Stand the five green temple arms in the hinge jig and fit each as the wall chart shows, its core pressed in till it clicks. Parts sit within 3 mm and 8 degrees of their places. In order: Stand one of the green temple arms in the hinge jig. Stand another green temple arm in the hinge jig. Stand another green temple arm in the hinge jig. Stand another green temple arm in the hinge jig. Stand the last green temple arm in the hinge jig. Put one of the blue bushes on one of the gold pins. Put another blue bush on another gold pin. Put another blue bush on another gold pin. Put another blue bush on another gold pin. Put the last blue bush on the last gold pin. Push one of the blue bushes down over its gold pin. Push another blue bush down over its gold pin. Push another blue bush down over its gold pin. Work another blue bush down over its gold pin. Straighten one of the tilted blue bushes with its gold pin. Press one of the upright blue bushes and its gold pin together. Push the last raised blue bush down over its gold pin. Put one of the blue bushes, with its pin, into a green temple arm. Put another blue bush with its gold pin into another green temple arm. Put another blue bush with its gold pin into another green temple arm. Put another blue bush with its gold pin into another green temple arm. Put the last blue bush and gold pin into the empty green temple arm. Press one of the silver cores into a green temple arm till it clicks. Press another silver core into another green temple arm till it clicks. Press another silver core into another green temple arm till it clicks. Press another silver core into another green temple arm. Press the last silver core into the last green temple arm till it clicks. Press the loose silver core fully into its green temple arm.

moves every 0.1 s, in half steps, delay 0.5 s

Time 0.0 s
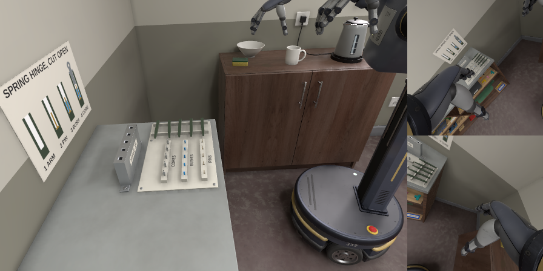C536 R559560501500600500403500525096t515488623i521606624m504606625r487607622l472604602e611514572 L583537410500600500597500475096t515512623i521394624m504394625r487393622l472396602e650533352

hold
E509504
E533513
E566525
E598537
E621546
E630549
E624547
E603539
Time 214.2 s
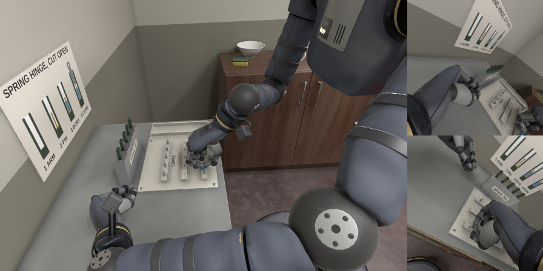C536 R496617378500600500400500494000t517539606i519551608m506543573r490540565l479540558e555596448 L455608349530534589595500468000t514461623i522452625m504451625r488449622l472447610e537567296

hold
R500512502
hold
hold
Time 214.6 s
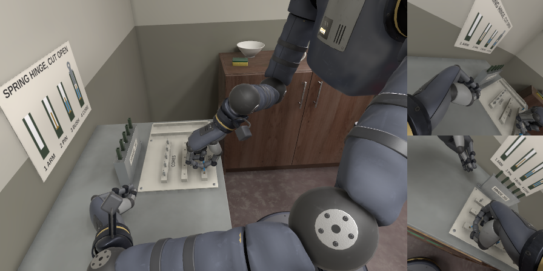C536 R496618378500600499400500494000t517540606i519551608m506543573r490540565l479540558e555596448 L455608349530534589595500468000t514461623i522452625m504451625r488449622l472447610e537567296

R502508502
hold
R500506500
R500504500 Li500498500
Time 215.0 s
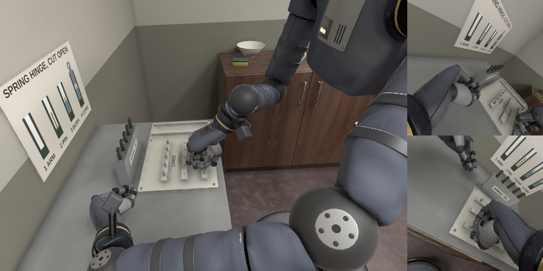C536 R496618377500600499400500494000t517540605i519551607m506543573r490540565l479540558e555596448 L455608349530534589595500468000t514461623i522452625m504451625r488449622l472447610e537567296

R500502500
hold
R500500500t501499501i500501500
Rt500496501i499506500m500500501r500500501l500500501
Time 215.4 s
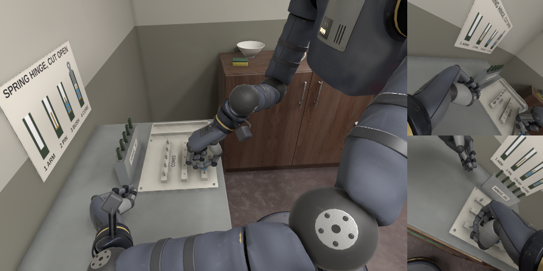C536 R496618377500600499400500494000t517540605i519551607m506543573r490540565l479540558e555596448 L455608349530534589595500468000t514461623i522452625m504451625r488449622l472447610e537567296

R500498500t500494501i499509500
R500494500m500500501l500499501
R500486500t500496500
R500480500
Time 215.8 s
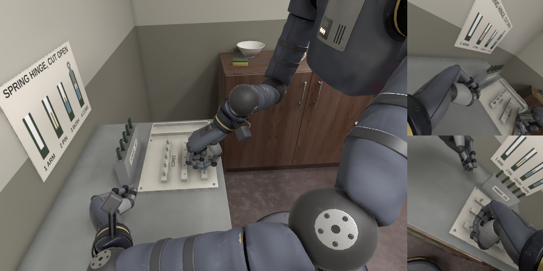C536 R496618377500600500400500494000t517539606i519552608m506543573r490540565l479540558e555596448 L455608349530534589595500468000t514461623i521452625m504451625r488449622l472447610e537567296

R500474500t501500500
R502470500
R502474500 Li501497500
R502482500
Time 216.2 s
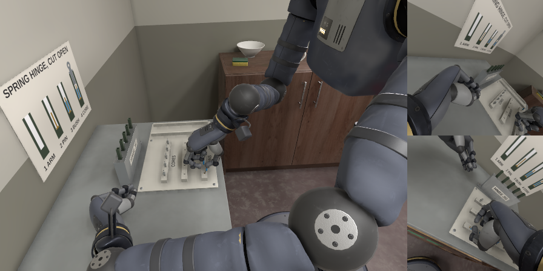C536 R496617377500600500400500494003t517534606i518560608m507543574r490540566l479539560e555595448 L455608349530534589595500468000t514461623i521452625m504451625r488449622l472447610e537567296

hold
hold
hold
hold
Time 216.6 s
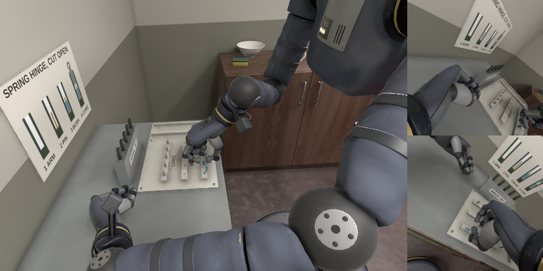C536 R497611377500600500400500494004t518533606i518561608m507543574r490540566l479539560e553595446 L455608349530534589595500468000t514461623i521452625m504451625r488449622l472447610e537567296

hold
Rt499499501i499501502
Rt500492509i498510511
Rt501479517i497527517 Li500498500
Rt501466516i497536513
Rt499465507i500529504
Rt497477500i501516498
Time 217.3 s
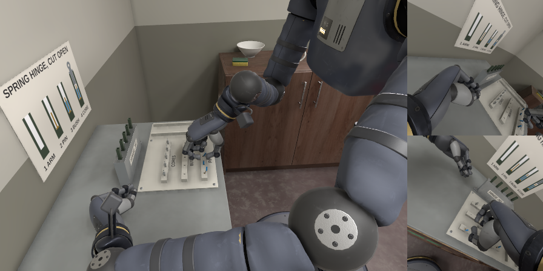C536 R497610377500600500400500494004t518533607i518561608m507543574r490540566l479539560e553595446 L455608349530534589595500468000t514461623i522452625m504451625r488449622l472447610e537567296

Rt497489497
Rt498496499i500503499
hold
Rt500511501i500493501
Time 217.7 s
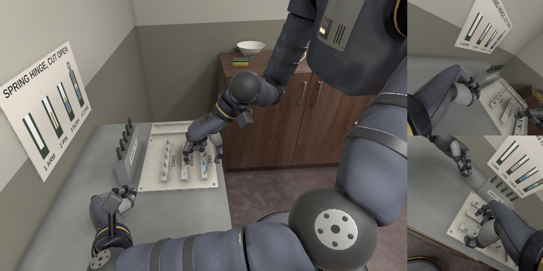C536 R497610377500600500400500494058t518499626i514599626m507543574r490540566l479539560e553595446 L455608349530534589595500468000t514461623i522452625m504451625r488449622l472447610e537567296

Rt500517502i500489502
Rt500515501i500487501
R500500500500500502500t500512500i500488500
Rt500511500i500489500
R502500500t500512500i500489500
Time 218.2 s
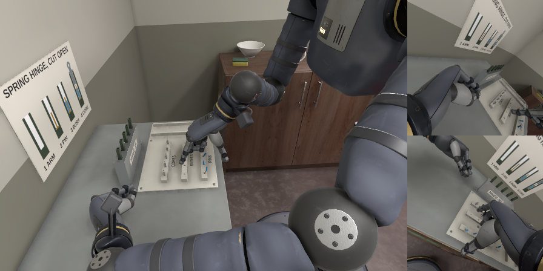C536 R497610377500600500400500494071t515488623i515605624m507543574r490540566l479539560e553595446 L455608349530534589595500468000t514461623i522452625m504451625r488449622l472447610e537567296

R502500500500500502500t500511500i500488500
R502500500t500509500i500489500
R502500502t500509500i500488500
R502500502500500502500t500509500i500487500
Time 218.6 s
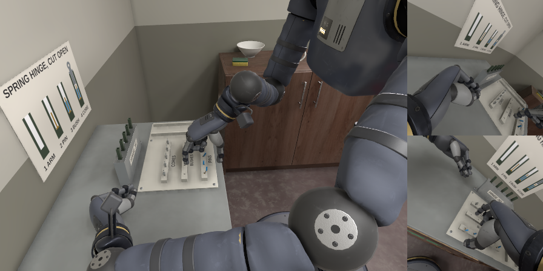C536 R497610377500600500400500494043t515508625i515588626m507543574r490540566l479539560e553595446 L455608349530534589595500468000t514461623i522452625m504451625r488449622l472447610e537567296

R502502500t500511500i500489500
R502502500500502502500t499505500
R502502500t499505500
R502500500498500502500t500504498i501495498
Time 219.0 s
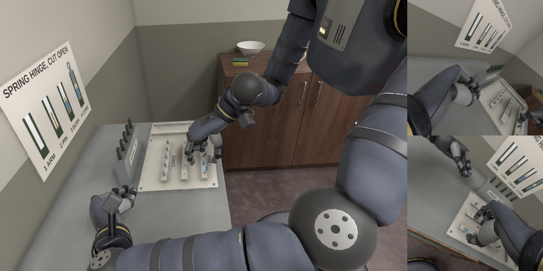C536 R497610377499600500400499494022t515521625i515573626m507543574r490540566l479539560e553595446 L455608349530534589595500468000t514461623i522452625m504451625r488449622l472447610e537567296

R502500500t500502500i500499500
R502502500500500502500i500501500
R502502500
R504502500500500502500
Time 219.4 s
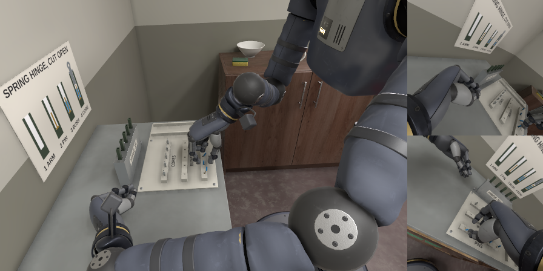C536 R497610378497600500400497495006t515531625i515561626m507543574r490540566l479539560e554595446 L455608349530534589595500468000t514461623i522452625m504451625r488449622l472447610e537567296

hold
R502500502500500502500
hold
R502500500500500502500
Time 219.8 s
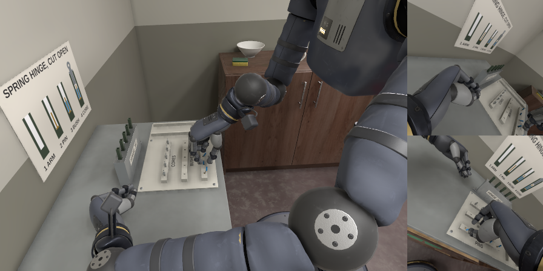C536 R498610377496600500400496495004t515533625i516560625m507543574r490540566l479539560e555595447 L455608349530534589595500468000t514461623i522452625m504451625r488449622l472447610e537567296

R502502500
R502502500500500502500
hold
R502500500500500502500
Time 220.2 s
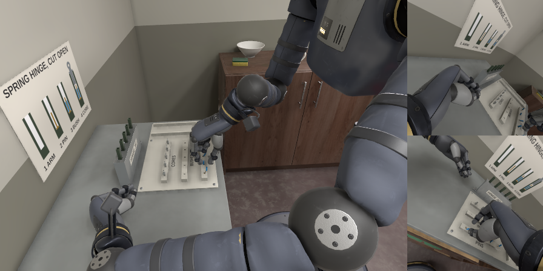C536 R498610378494600500400494495004t515533625i516560625m507543574r490540566l479539560e555596448 L455608349530534589595500468000t514461623i522452625m504451625r488449622l472447610e537567296

hold
R502500502500500502500
hold
hold
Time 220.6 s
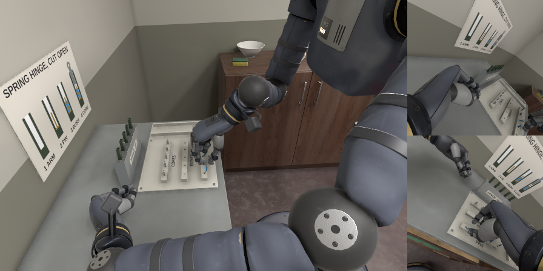C536 R498611377493600500400493494004t515533625i516560625m507543574r490540566l479539560e556596448 L455608349530534589595500468000t514461623i522452625m504451625r488449622l472447610e537567296

hold
hold
hold
hold
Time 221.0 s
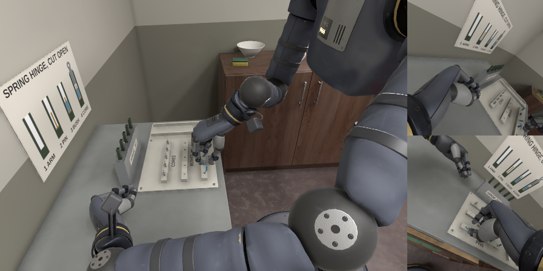C536 R499611378492600500400492495004t515533625i516560625m507543574r490540566l479539560e556596448 L455608349530534589595500468000t514461623i522452625m504451625r488449622l472447610e537567296

hold
hold
R500506500e496498508
R500514500
R500520500
R500520500 Li500497500
R500516500
R502512500
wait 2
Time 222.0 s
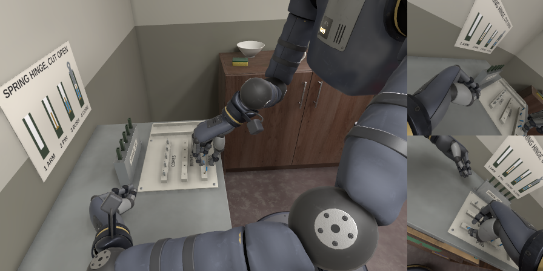C536 R499614378492600500400492494004t515533625i516560625m507543574r490540566l479539560e556596450 L455608349530534589595500468000t514461623i522452625m504451625r488449622l472447610e537567296

hold
hold
hold
R498500500
